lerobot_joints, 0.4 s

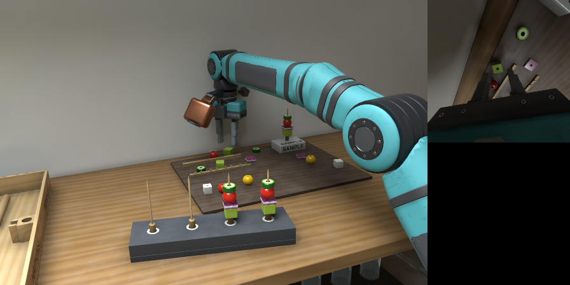R joints -26 34 53 0 92 -121, 891 404 62, 0 0 -100, -55 -84 0, 38. Base. Camera -182 475 419, 95 -3 -32, -4 -100 -5
{"j1.pos": -25.9, "j2.pos": 34.4, "j3.pos": 53.3, "j4.pos": 0.2, "j5.pos": 92.2, "j6.pos": -120.7, "grip.pos": 34, "forward.pos": 0.0, "left.pos": 0.0, "turn_left.pos": 0.0}

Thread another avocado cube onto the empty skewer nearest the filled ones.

{"j1.pos": -25.8, "j2.pos": 34.8, "j3.pos": 53.3, "j4.pos": 0.1, "j5.pos": 91.7, "j6.pos": -121.4, "grip.pos": 34, "forward.pos": 0.0, "left.pos": 0.0, "turn_left.pos": 0.0}
